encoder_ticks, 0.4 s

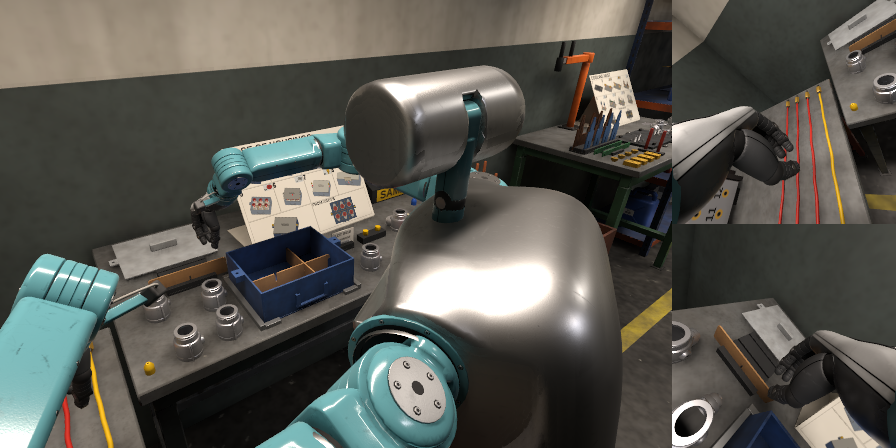R joints 107 27 -96 82 61 -77 76, 650 -149 974, -1 1 -100, 96 -28 -1, 18, tips 15 30 125, 21 63 126, 5 63 125. L joints 130 74 -105 129 74 -74 57, 472 300 1033, 0 0 -100, -100 0 0, 15, tips 15 -31 124, 21 -62 125, 4 -62 125. Torso joints 248. Base. Camera 15 480 1463, 39 -80 -47, -90 -44 0
3268,2351,955,2985,2747,1174,2916,18,15,30,125,21,63,126,5,63,125,3527,2890,852,3512,2890,1205,2696,15,15,-31,124,21,-62,125,4,-62,125,248,0,0,2048

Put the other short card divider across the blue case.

3237,2208,948,2783,2726,1124,2999,18,15,30,125,21,63,126,5,64,125,3527,2890,852,3513,2890,1205,2696,16,15,-31,124,21,-61,125,4,-61,125,248,0,0,2048
